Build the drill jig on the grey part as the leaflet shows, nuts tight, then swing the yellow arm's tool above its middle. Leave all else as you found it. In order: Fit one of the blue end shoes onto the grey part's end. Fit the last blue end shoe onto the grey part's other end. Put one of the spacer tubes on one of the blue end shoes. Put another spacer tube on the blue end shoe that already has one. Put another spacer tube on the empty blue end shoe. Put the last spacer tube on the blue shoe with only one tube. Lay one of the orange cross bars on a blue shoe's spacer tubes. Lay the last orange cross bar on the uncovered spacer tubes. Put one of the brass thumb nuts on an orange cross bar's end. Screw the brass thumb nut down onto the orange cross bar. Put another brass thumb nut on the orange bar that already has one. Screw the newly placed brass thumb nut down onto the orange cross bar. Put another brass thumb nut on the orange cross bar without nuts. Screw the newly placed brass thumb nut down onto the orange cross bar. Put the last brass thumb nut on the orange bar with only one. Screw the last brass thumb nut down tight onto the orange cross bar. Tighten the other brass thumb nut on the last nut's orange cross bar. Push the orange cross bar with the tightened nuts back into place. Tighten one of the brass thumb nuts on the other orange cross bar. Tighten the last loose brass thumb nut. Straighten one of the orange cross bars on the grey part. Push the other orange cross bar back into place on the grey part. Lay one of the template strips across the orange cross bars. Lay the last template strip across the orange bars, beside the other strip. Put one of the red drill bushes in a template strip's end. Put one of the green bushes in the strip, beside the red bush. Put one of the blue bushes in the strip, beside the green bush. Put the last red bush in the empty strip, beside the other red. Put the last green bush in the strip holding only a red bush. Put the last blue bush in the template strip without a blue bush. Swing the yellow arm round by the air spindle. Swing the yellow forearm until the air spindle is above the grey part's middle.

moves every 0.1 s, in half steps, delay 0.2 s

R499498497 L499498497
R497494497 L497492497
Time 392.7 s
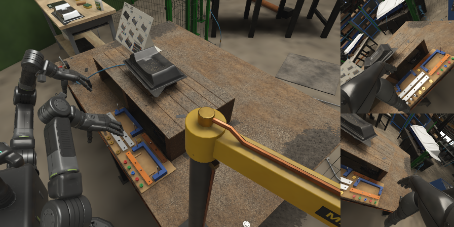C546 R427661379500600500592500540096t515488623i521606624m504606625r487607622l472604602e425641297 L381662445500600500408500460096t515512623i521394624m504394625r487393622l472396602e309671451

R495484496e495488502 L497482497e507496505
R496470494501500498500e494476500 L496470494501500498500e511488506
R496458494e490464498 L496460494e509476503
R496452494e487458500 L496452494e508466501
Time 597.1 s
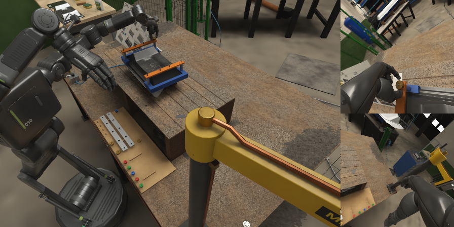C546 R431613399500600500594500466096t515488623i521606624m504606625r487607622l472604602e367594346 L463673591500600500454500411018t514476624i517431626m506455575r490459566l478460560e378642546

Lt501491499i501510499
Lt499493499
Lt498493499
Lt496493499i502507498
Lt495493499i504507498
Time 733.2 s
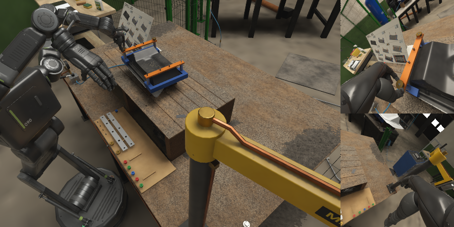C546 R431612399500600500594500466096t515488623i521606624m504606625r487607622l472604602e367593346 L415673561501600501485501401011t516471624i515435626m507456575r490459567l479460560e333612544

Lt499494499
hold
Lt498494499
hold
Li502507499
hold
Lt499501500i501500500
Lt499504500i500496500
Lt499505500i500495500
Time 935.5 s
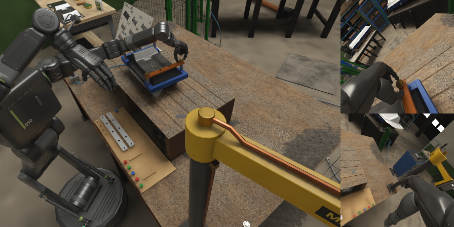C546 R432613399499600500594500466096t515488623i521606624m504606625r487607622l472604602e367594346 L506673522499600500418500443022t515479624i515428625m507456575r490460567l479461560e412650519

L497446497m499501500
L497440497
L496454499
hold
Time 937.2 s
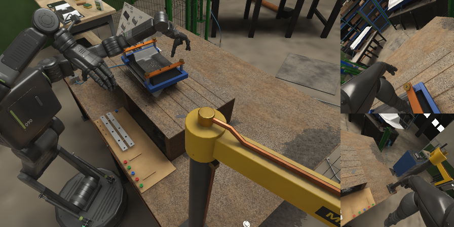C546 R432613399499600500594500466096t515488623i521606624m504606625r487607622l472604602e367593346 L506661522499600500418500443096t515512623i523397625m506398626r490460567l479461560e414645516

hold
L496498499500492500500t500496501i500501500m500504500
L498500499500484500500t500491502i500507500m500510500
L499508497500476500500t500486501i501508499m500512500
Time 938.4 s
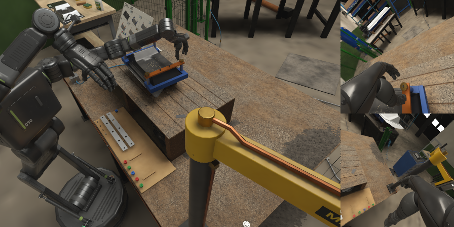C546 R432613399499600500594500466096t515488623i521606624m504606625r487607622l472604602e367593346 L506667521500600500447500415046t515486625i524425626m507425625r490460567l479461560e418645508

Lt500496499i500504499m500506499r500499498l500500498
Lt500497500i500502500m500501500r500500499l500500499
Lt500497500m500501500
Lt500493499i500503499m500502499r500500499l501500499
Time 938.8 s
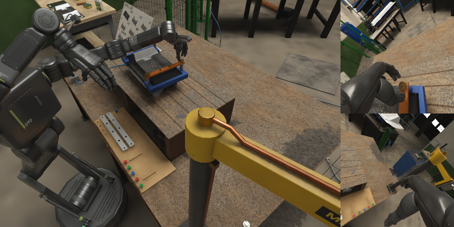C546 R432613399499600500594500466096t515488623i521606624m504606625r487607622l472604602e367593345 L506669521499600500451500413036t515480624i524429625m507429625r490460565l478461559e419645507

L497502497501498498500t499500500i500501500m499500500r500500501l501500501
L497514497499492497500t499500500i500499500m500499500
L496522499498490499500m500498501l500500501
L496522499
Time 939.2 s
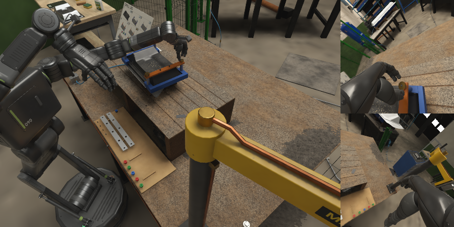C546 R431613399499600500594500466096t515488623i521606624m504606625r487607622l472604602e367593345 L506670521500600500453500412034t515478624i524430625m506429625r490460566l479461560e419646507

L496514499
hold
hold
hold
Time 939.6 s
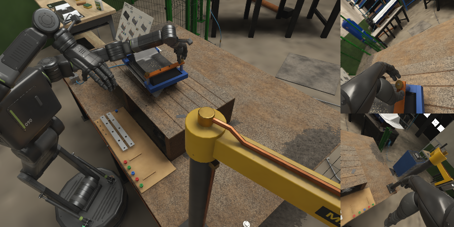C546 R432613399499600500594500466096t515488623i521606624m504606625r487607622l472604602e367593345 L506674521500600500455500411035t515478624i524429625m506428625r490460566l479461560e419647507

Lt500495500i500505500m500506500
Lt500490500i500510500m500511500
Lt500499500i499500500m500501499
Lt501493498i499503499m500503498r500500498l500500499
Lt501487496i499505498m500505497r500500497l501500497
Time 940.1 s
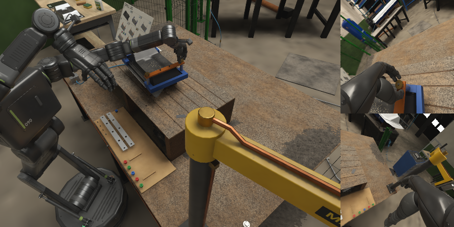C546 R432613399499600500594500466096t515488623i521606624m504606625r487607622l472604602e367593345 L506674521500600500455500411022t515472624i524435625m506435626r490460566l479461560e419647507

Lt501486496i500507498m500507498r500500497
Lt501490498i500505499m500505499r500500497l501499497
Lt501489498m500506499r500500497
Li499505499r500500497l500500498
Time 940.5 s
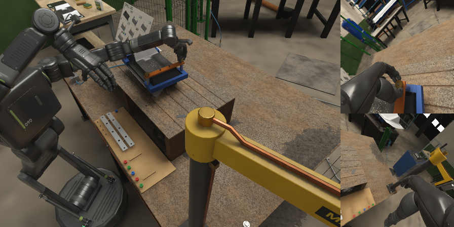C546 R431613399499600500594500466096t515488623i521606624m504606625r487607622l472604602e367593345 L506674521500600500455500411020t515470623i524435624m506435624r490460563l479461557e419647507

Lt502487497i499506499m499506498r500500497l500500498
Lt502486496i499507498m499507497l500499498
Lm500508497r500499497l500499498
Lt502486496i499508498l500499498
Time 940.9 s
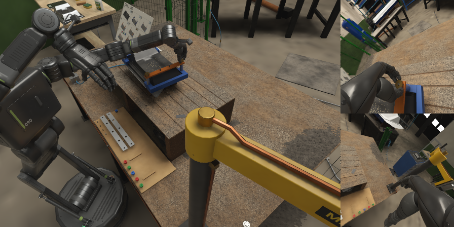C546 R431613399499600500594500466096t515488623i521606624m504606625r487607622l472604602e367593345 L506674521500600500455500411019t515470624i524435625m506436625r490460559l479460554e419647507

L496496499500502500500t502485495r500499498l500499498
L497496497501514498500t502484495r500499499
L497496497501526498500
L496496499500534500500r500498499
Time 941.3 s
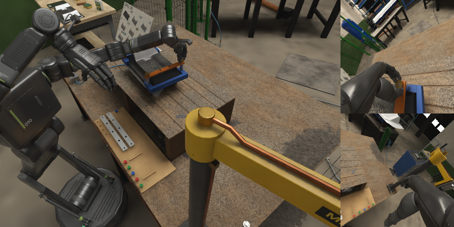C546 R432613399499600500594500466096t515488623i521606624m504606625r487607622l472604602e367593346 L506674521500600500452500412019t516470624i524436625m507436625r490459557l478459551e418648508

L498498499500534500500t500484495i499509497m499508497
L496496499500534500500
L496496499500534500500
L496496499500534500500t500482494i498508498m500508497
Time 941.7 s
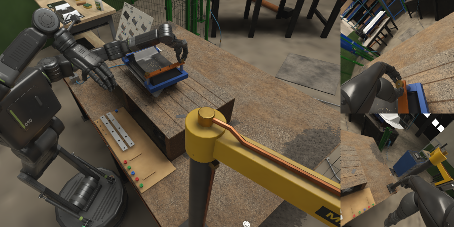C546 R431613399499600500594500466096t515488623i521606624m504606625r487607622l472604602e367593345 L506674521500600500433500426018t517469624i524436625m506437625r490457556l478459551e415650514

L496496499500534500500
L496496499501534498500t499485495i498507498m501507497
L496496499501532498500
L498496499498526499500
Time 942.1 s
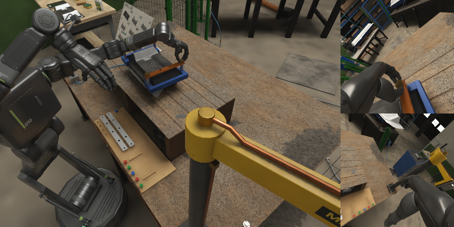C546 R432613399499600500594500466096t515488623i521606624m504606625r487607622l472604602e367593345 L506674521500600500417500444018t517469624i524436625m506437625r490457556l478459551e412651519

L498496499498518499500
L496496499500512500500
L496496499500510500500
L496496499500512500500t498482495i499509498m500508497
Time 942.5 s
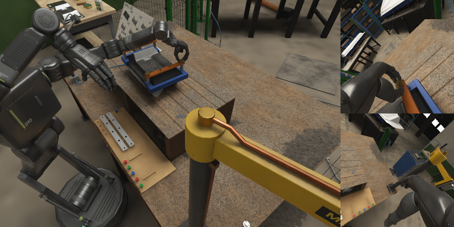C546 R431613399499600500594500466096t515488623i521606624m504606625r487607622l472604602e367593345 L506674521500600500410500456018t517469624i523436625m506436625r490457556l478459551e410651521

L496496499500512500500
L496496499500512500500i499509497
L496498499500512500500t498483494m500509497
L496498499500512500500
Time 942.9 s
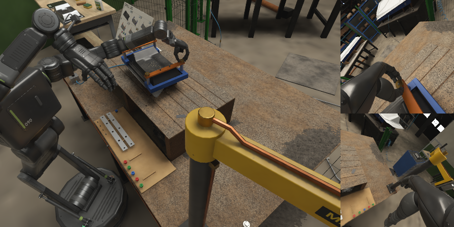C546 R431613399499600500594500466096t515488623i521606624m504606625r487607622l472604602e367593345 L506673521500600500407500464018t517469624i524436625m506436625r490457556l478459551e410651521

L496498499501512498500
L496496499501512498500
L496496499500512500500
L496498499500520500500
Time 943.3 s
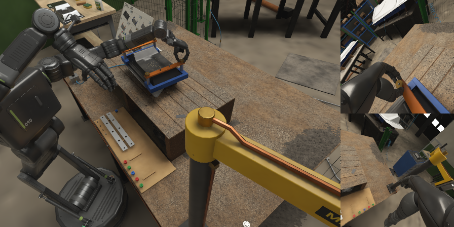C546 R432613399499600500594500466096t515488623i521606624m504606625r487607622l472604602e367593345 L506674521501600500404501472018t517469624i524436625m506436625r490457556l478459551e409652522

L496498499500528500500
L496496499500526500500
L496496499500516500500
L497496497500512500500e497496501
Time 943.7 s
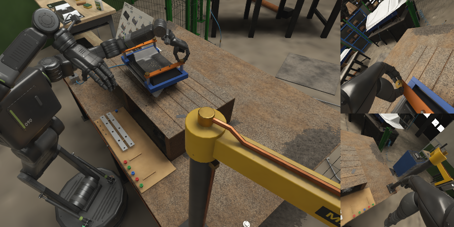C546 R431613399499600500594500466096t515488623i521606624m504606625r487607622l472604602e367593345 L506674521500600500401500487018t517469624i524436625m506436625r490457556l478459551e408652523

L496498499500512500500
L496496499500512500500t497483494m500509496
L496496499500500500500
hold
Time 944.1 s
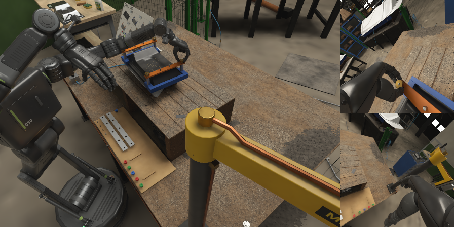C546 R431613399499600500594500466096t515488623i521606624m504606625r487607622l472604602e367594346 L506674521500600500400500495018t517469624i524436625m506436625r490457556l478459551e408651523

hold
hold
hold
L496496499500512500500
L496498499500522500500
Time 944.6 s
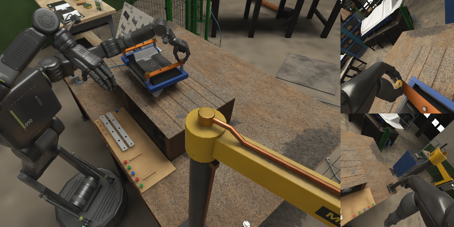C546 R432613399499600500594500466096t515488623i521606624m504606625r487607622l472604602e367593346 L506674521500600500400500493018t516469624i524436625m506436625r490457556l478459551e408651523

L496498499501528498500
L496498499501530498500
L496498499500532500500
L496496499500530500500
